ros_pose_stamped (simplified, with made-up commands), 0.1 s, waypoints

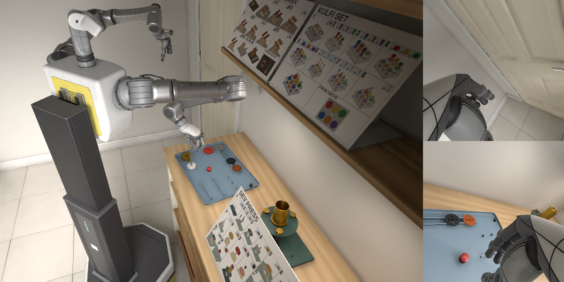R 349 -302 172, 0 0 -100, 15 -99 0, 22, tips 15 31 134, 26 70 136, 7 70 135, -11 43 71. L 662 82 488, 0 0 -100, -94 -35 0, 104, tips 9 10 133, 25 -112 135, 6 -113 135, -11 -113 131. Base. Camera -654 -960 1083, 70 40 -59, 49 -87 1
right_pose: {position: {x: 0.3491, y: -0.3017, z: 0.1720}, orientation: {x: -0.997, y: -0.077, z: -0.002, w: 0.001}}
right_gripper: {position: 0.0224}
right_thumb: {thumb_x: 0.0154, thumb_y: 0.0313, thumb_z: 0.1340}
right_index: {index_x: 0.0259, index_y: 0.0697, index_z: 0.1355}
right_middle: {middle_x: 0.0068, middle_y: 0.0700, middle_z: 0.1354}
right_ring: {ring_x: -0.0110, ring_y: 0.0434, ring_z: 0.0712}
left_pose: {position: {x: 0.6617, y: 0.0819, z: 0.4880}, orientation: {x: -0.820, y: 0.572, z: 0.002, w: 0.000}}
left_gripper: {position: 0.1037}
left_thumb: {thumb_x: 0.0088, thumb_y: 0.0099, thumb_z: 0.1331}
left_index: {index_x: 0.0249, index_y: -0.1125, index_z: 0.1348}
left_middle: {middle_x: 0.0065, middle_y: -0.1126, middle_z: 0.1353}
left_ring: {ring_x: -0.0114, ring_y: -0.1132, ring_z: 0.1313}
base: {forward: 0.0000, left: 0.0000, turn_left: 0.000}

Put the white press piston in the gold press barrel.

right_pose: {position: {x: 0.3621, y: -0.2593, z: 0.1693}, orientation: {x: -0.966, y: -0.259, z: 0.001, w: -0.001}}
right_gripper: {position: 0.0228}
right_thumb: {thumb_x: 0.0151, thumb_y: 0.0311, thumb_z: 0.1340}
right_index: {index_x: 0.0252, index_y: 0.0701, index_z: 0.1349}
right_middle: {middle_x: 0.0068, middle_y: 0.0701, middle_z: 0.1352}
right_ring: {ring_x: -0.0107, ring_y: 0.0434, ring_z: 0.0705}
left_pose: {position: {x: 0.6618, y: 0.0835, z: 0.4879}, orientation: {x: -0.816, y: 0.578, z: 0.004, w: 0.001}}
base: {forward: -0.0002, left: -0.0007, turn_left: 0.000}
